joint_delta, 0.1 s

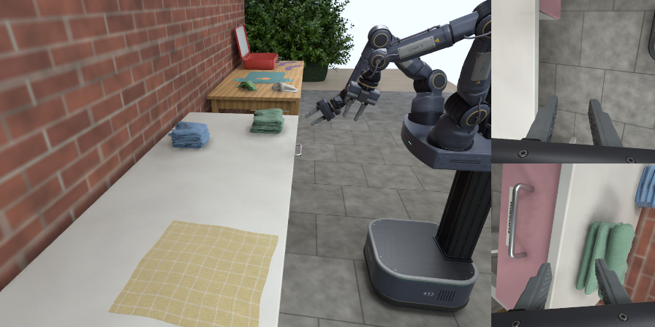R joints -20 57 -36 109 -18 -39 -84, 611 -210 872, 82 7 -57, 53 27 80, 50. L joints 17 12 22 107 -27 48 -75, 470 235 1049, 31 -8 -95, -95 2 -31, 35. Torso joints 531. Base. Camera 654 1457 1457, 17 -87 -46, -98 -17 -3

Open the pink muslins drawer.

R569543591477586487432500
